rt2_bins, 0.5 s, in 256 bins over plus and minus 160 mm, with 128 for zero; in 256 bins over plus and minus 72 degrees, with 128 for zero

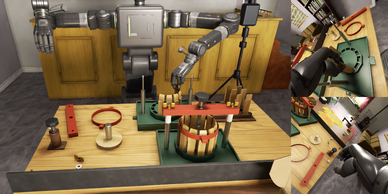R 411 -436 377, 0 0 -100, 97 25 0, 30, tips 15 24 124, 21 69 125, 4 69 125, -12 70 122, -28 72 109. L 390 176 159, 1 -2 -100, -52 85 -2, 4, tips 15 -37 124, 24 -55 126, 6 -56 125, -10 -43 56, -22 -42 51. Base. Camera 1473 -76 674, -88 7 -46, 7 100 0

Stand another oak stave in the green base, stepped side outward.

0 128 128 128 128 128 128 176 128 128 128 128 128 128 128 128 128 128 128 128 128 128 128 128 127 121 128 128 128 238 126 140 132 130 120 130 129 122 131 128 128 128 128 128 128 128 128 128
